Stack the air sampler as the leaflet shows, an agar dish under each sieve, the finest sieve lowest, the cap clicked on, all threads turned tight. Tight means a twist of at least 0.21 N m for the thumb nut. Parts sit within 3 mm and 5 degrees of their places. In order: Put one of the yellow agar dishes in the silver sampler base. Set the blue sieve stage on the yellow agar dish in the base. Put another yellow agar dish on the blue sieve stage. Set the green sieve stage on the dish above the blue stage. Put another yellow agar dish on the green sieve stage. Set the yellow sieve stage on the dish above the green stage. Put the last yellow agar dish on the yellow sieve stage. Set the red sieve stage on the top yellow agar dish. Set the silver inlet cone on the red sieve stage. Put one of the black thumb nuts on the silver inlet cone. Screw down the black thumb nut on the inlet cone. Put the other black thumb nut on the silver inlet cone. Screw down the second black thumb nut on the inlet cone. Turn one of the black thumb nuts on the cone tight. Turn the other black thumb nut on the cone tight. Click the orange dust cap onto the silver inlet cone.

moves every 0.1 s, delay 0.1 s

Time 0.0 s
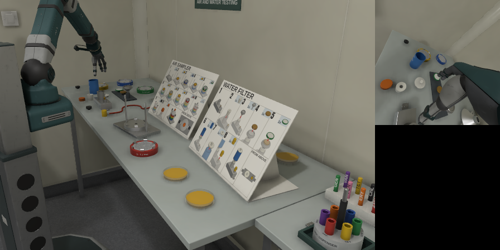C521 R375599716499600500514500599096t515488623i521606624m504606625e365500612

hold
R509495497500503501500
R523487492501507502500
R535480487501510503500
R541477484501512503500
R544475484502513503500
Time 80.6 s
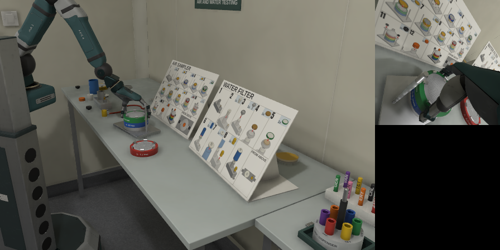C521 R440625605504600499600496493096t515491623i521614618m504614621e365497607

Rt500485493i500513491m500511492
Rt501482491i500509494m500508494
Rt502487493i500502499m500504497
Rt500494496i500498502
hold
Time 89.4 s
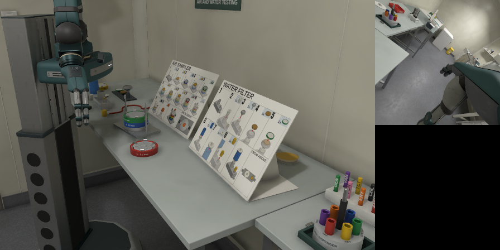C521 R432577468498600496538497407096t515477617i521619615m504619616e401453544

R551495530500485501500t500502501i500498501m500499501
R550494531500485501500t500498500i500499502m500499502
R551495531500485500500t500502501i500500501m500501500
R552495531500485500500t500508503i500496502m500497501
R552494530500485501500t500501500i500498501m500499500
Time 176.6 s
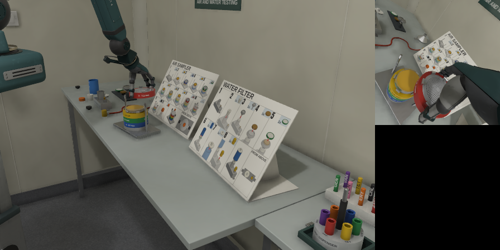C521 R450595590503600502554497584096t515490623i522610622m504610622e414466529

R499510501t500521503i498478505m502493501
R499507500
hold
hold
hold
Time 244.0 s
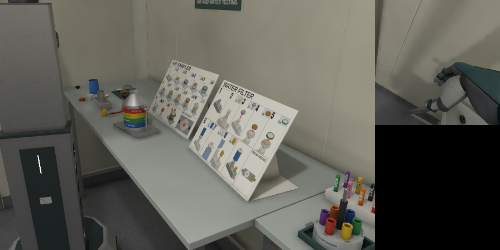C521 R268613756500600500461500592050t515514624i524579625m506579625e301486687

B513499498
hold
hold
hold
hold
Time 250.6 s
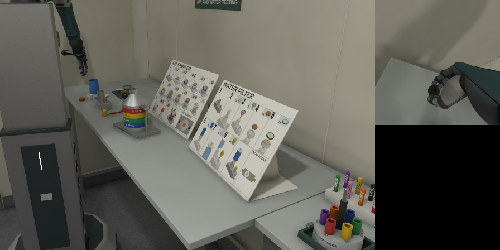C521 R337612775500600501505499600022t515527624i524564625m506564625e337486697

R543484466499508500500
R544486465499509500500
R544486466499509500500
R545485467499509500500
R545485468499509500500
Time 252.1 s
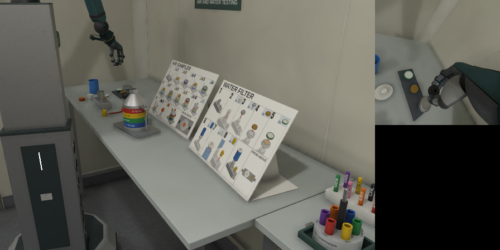C521 R401587725500600500555500583022t515527624i524564625m506564625e369454669

R516494487
hold
hold
R501500500500500500500t503515496i498492498
hold
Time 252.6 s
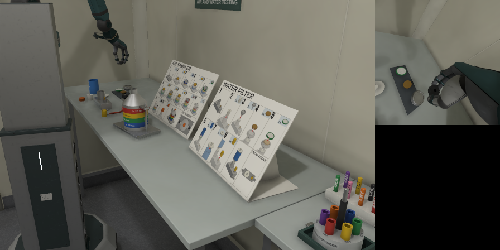C521 R405585722500600500558500582022t515527624i524564625m506564625e370452667

hold
B497500497
B490500488
B479500474
R501499497 B467501460
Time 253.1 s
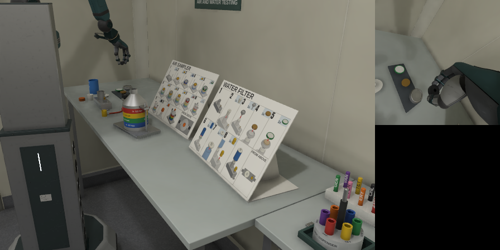C521 R410585716500600500561500580022t516527624i523565625m506564625e373452661

B457502447
R501499498 B449503438
R500499499 B443504431
B438504427
Rt501515496 B436504425
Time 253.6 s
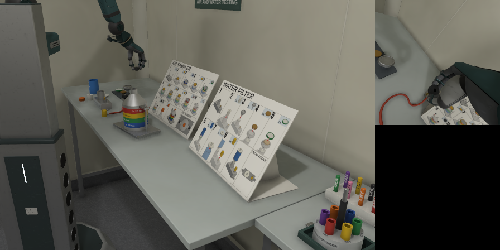C521 R439585668500600500578500563022t516527624i523565625m506564625e390452624

B436504425
B439504426
R500500500500500500500 B443504432
R500500500 B450503440
B458502452
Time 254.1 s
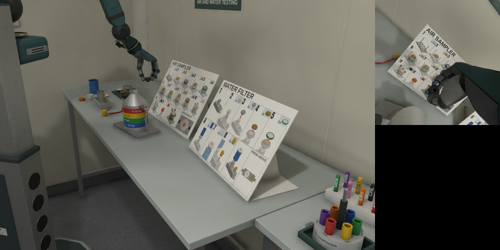C521 R457585607500600500591500541022t516527624i523565625m506564625e398452578

B468502463
R500501502 B479501476
R500501502t500514496 B491501490
R500501503
hold
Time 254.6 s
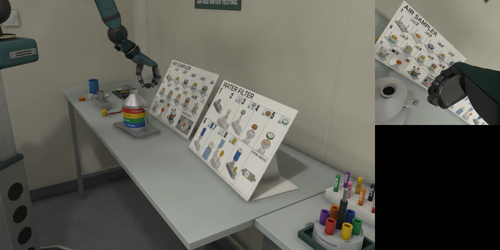C521 R458585589500600500594500534022t515527624i523564625m506564625e398452564

hold
R500499498
hold
hold
hold
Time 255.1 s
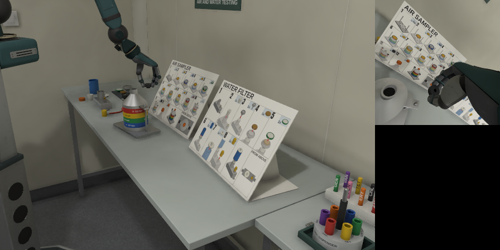C521 R458585590500600500594500534022t515527624i523564625m506564625e398452564

hold
R491510496
R482520492
R480523491
R483520493
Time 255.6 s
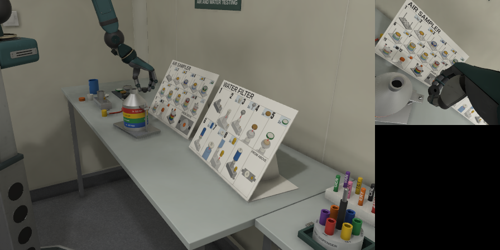C521 R453591587500600500594500534022t515527624i523564625m506564625e400455564

R487516494
R490512495
R494507497
R496505498
hold
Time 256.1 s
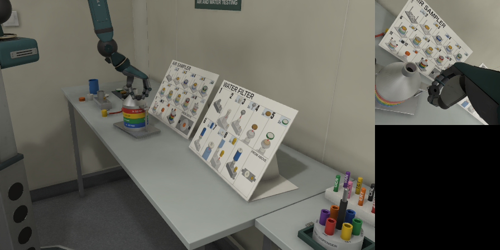C521 R448597585500600500594500534022t515527624i523564625m506564625e403459565

hold
hold
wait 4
R509501504
R517502508
R517505508
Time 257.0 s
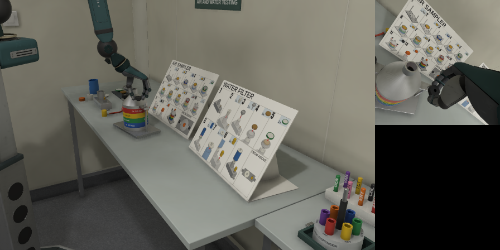C521 R450598586500600500594500534022t515527624i523564625m506564625e404460566

R511509505
R505510502
R501509500
R500509500
R500509500
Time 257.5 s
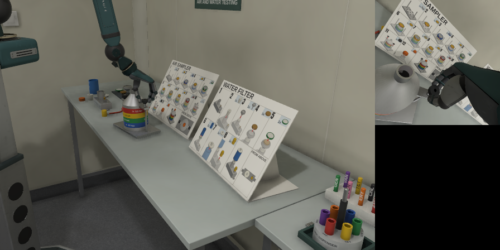C521 R454602588500600500594500534022t515527624i523564625m506564625e407465567

R500506500
Rt502511498i499494498m500495498
Rt501504499i500498499m500498499
Rt500499500i500501500m500501500
Rt500497500i500503500m500503500
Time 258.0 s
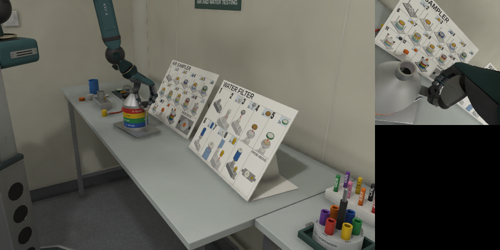C521 R455604588500600500594500534024t515526624i524565625m506565625e407466567

Rt500495500i500505500m500505500
Rt500488500i500513500m500514500
Rt500492500i500510500m500512500
Rm500507500
Rm500501500
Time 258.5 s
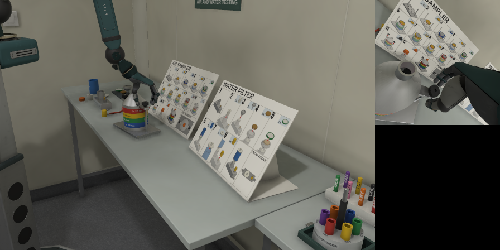C521 R454604588500600500594500534047t515516624i524578625m506578625e407466567

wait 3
R500500500500500499500t500494500i500506500m500506500
R501499500501500498500t500490500i500510500m500510500
R502498501502500496500i500509500
R503498501502500494500
R503498501502500494500
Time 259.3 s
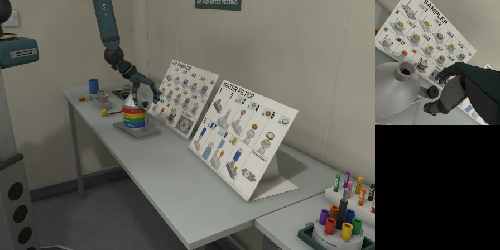C521 R456603588506600502594494534066t515506624i524588625m506588625e408467567

R503498501502500494500
R503498501503500493500
R503498502503500493500
R505499510502498496500
R507500517500497499500
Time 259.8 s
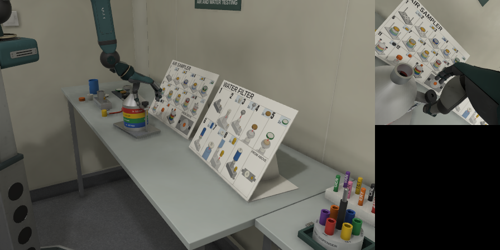C521 R458602590516598506592483534067t515506624i524588625m506588625e408469568

R510500515
R514499510
R516500504t500503501
R517500500500501499500t498506501
R516500495500502499500t494508501
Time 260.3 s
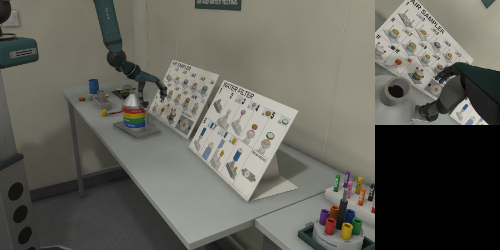C521 R464602594516599506592483535075t523498624i524588625m506588625e409470569

R513500491500502499500t490511501
R507500487500502499500t489510500
R503500485500502499500t483510501
R496501486499501500500t479504500
R488501491t481496499
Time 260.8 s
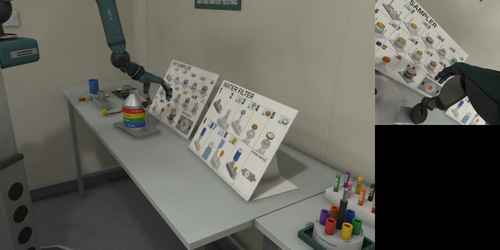C521 R467603587516599506594483529059t516514625i524588625m506588625e410471565

R485500498t488495498
R485500502t496495499
R488500506500498500500t506495501
R490500510500497500500t508496501
R494500514500497500500t509498501
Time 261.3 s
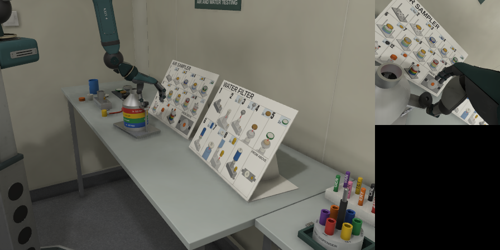C521 R461602589516598506593483533068t507505624i524588625m506588625e409469567

R499501515500497500500t510500501
R506501514500498500500t510503501
R511500511t507506501
R514500505t504507501
R515500500t501509501
